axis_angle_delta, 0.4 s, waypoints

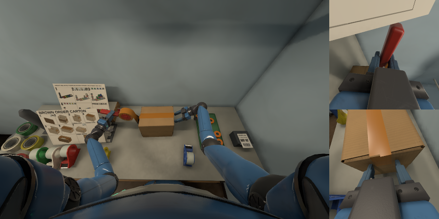R 604 -90 155, 0 79 -61, 100 -1 0, 60. L 597 396 222, 95 -31 -6, 0 -20 98, 26. Base. Head 0 52. Camera 106 1 904, 61 0 -79, 0 -100 0

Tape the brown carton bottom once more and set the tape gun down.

right position: 0.0 0.0 0.0; rotation: 0.21 -0.19 -0.96 0.3
left position: 0.3 -1.2 2.2; rotation: 0.93 0.18 0.33 6.3; gripper: 0.0
base: 0.0 0.0 -0.1
